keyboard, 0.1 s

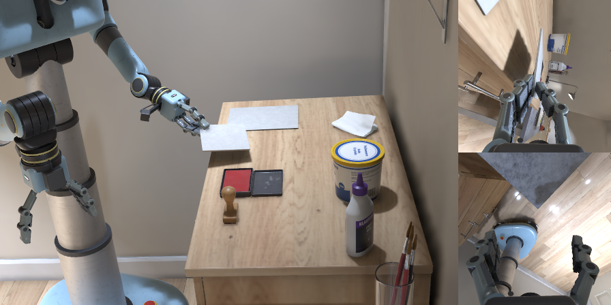R -375 661 991, -1 100 1, -77 0 -64, 104. L -132 749 1532, 71 31 -64, 23 -95 -21, 4. Camera 807, -4 47 88, 100 9 0

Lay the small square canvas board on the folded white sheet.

L> d18 r14 s6 k2 q2 l2 x4
